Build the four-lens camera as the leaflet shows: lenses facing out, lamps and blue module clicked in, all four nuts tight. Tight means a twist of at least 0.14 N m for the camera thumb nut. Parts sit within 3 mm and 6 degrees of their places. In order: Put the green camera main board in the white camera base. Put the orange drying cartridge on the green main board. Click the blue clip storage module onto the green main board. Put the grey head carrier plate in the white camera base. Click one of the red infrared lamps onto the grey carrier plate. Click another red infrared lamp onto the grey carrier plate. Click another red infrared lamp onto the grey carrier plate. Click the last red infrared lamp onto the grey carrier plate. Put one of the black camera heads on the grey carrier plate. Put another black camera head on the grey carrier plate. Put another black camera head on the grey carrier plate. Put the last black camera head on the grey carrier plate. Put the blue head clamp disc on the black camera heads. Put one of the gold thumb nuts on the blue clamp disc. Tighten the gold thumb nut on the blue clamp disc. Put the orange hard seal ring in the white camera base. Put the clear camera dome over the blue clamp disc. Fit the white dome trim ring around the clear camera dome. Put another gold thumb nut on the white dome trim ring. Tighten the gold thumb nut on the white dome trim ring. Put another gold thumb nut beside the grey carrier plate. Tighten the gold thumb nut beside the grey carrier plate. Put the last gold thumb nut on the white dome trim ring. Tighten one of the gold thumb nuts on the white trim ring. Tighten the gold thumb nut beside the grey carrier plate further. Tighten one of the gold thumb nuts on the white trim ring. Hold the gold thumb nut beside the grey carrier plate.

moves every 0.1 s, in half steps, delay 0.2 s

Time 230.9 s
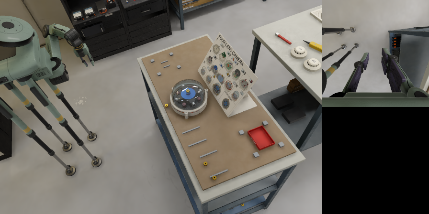C552 R332796583506600500597494523034e263763638

R489502509e483488488
R497500503e493492494
hold
hold
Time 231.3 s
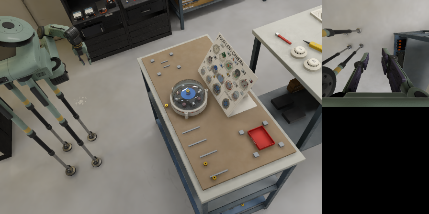C552 R327796587500600500597500525034e255762635

hold
B500499500
B502497500
B504494500
B507490500
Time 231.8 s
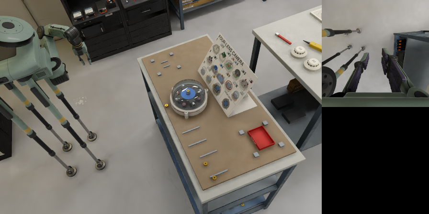C552 R327796587500600500597500525034e255762634

B509486500
B512483500
B514480500
B515477499
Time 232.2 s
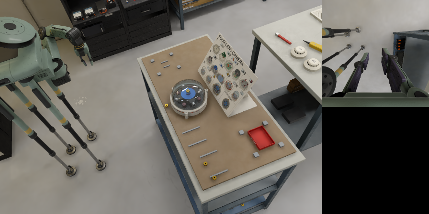C552 R333796583500600500597500525034e261762630

B517474499
B519471500
B521469500
B523466500
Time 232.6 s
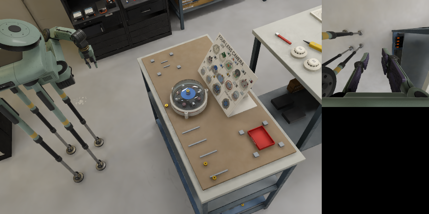C552 R343796575500600500597500525034e271762623

B524464499
B526461499
B527459499
B528458500
